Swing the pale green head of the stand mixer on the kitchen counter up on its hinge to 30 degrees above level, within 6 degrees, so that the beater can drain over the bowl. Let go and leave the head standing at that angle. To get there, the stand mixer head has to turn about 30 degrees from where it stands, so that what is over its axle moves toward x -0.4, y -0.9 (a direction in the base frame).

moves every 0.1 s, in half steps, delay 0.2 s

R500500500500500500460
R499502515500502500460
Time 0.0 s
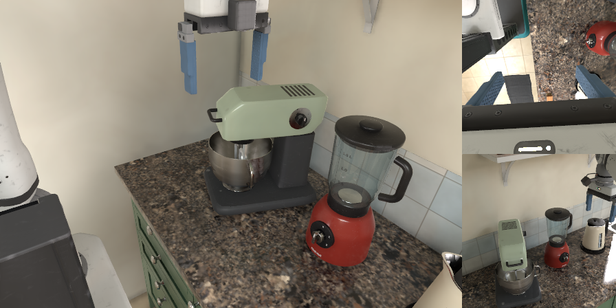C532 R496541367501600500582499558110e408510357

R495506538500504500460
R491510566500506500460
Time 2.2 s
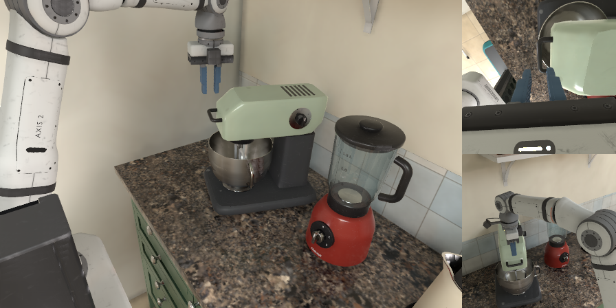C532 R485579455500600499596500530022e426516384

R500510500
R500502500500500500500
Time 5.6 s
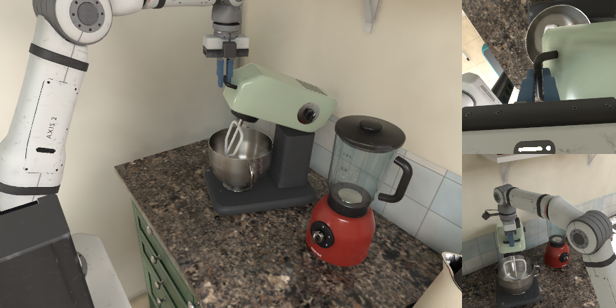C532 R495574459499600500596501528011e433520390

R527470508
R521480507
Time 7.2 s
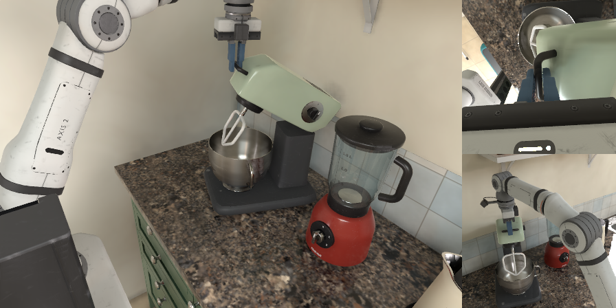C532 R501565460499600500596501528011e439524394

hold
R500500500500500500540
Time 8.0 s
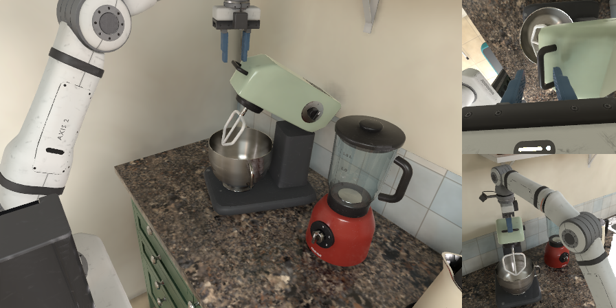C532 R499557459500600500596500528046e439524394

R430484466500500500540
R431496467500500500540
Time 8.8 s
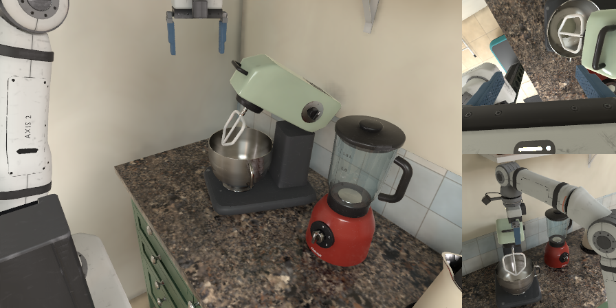C532 R477551449500600500596500528110e421514379

hold
hold
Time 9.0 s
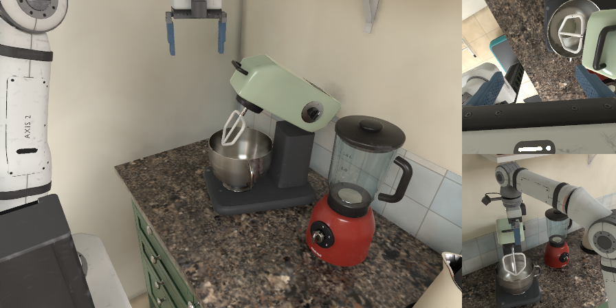C532 R477551449500600500596500528110e421514378

hold
hold
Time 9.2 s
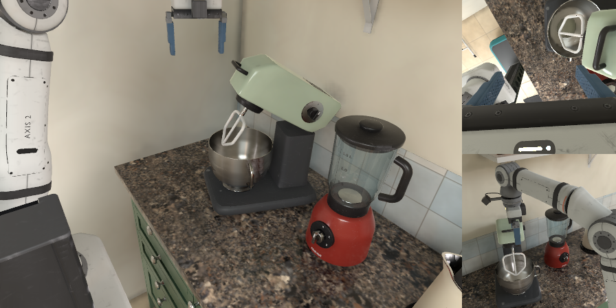C532 R477551449500600500596500528110e421514378

hold
hold
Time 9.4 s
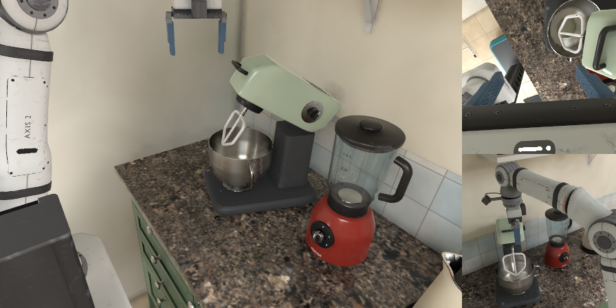C532 R477551449500600500596500528110e421514378

hold
hold
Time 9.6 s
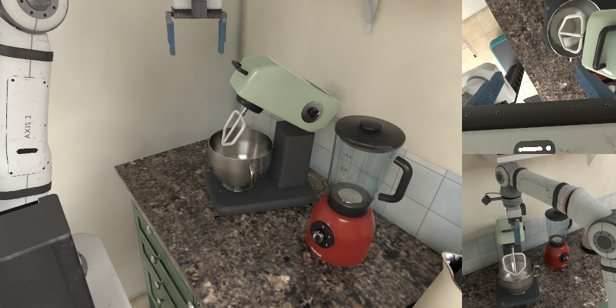C532 R477551449500600500596500528110e421514378

hold
hold
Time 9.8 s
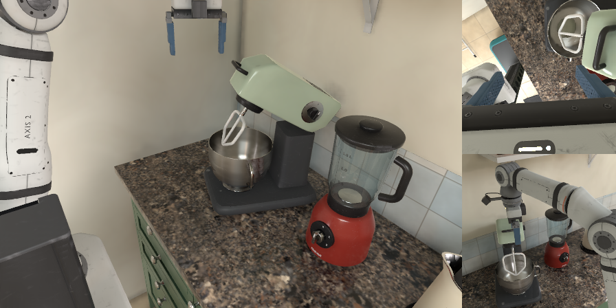C532 R477551449500600500596500528110e421514378

hold
hold
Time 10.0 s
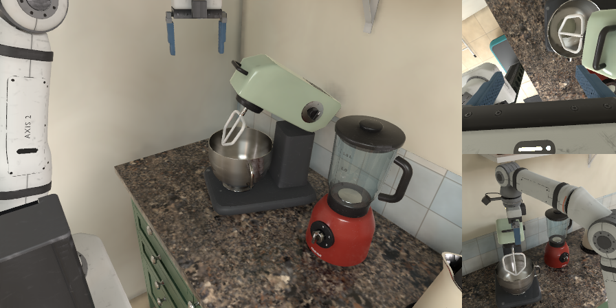C532 R477551449500600500596500528110e421514378

hold
hold
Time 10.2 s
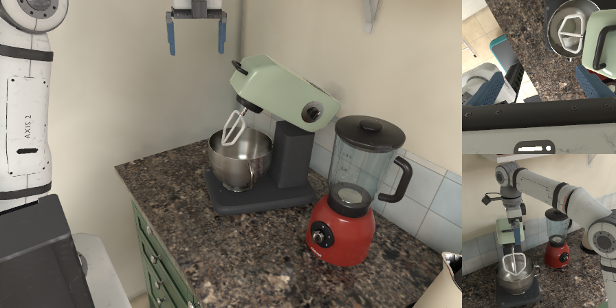C532 R477551449500600500596500528110e421514378

done
